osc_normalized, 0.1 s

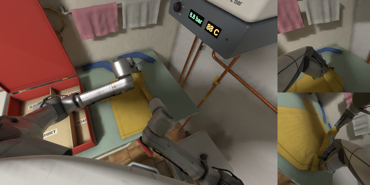R 458 -9 72, 31 -35 -88, 78 62 3, 0, tips 18 47 131, 24 62 135, 6 62 134, -11 59 131. L 656 173 132, 28 -32 -91, -85 -52 -9, 0, tips 18 -49 132, 25 -62 135, 6 -57 134, -11 -56 131. Base. Head 14 54. Camera 125 19 688, 56 14 -82, 25 -97 0

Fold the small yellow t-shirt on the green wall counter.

[-0.015, 0.018, -0.005, -0.025, -0.027, 0.000, 1.00, 0.000, 0.000, 0.000, 0.000, 0.000, 0.000, 0.000, 0.000, 0.000, 0.000, 0.000, 0.000, -0.033, 0.048, -0.019, -0.033, -0.009, 0.020, 1.00, 0.000, 0.000, 0.000, 0.000, 0.000, 0.000, 0.000, 0.000, 0.000, 0.000, 0.000, 0.000, 0.000, 0.000, 0.000, 0.000, 0.000]
